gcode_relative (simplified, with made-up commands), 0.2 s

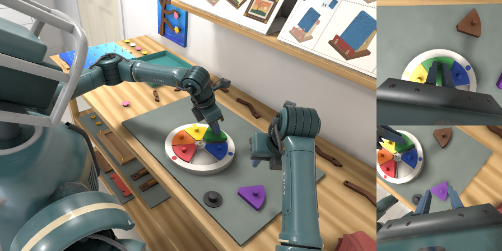R 498 -230 141, 28 32 -91, 75 -66 0, 40. L 559 7 64, 39 -10 -92, -28 -96 -1, 12. Base. Camera 29 -480 628, 51 60 -62, 79 -62 5

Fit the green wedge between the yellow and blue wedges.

T2 G91 G1 X0.3 Y0.8 Z-3.9 A0.0 B0.0 C-0.3 S0.0
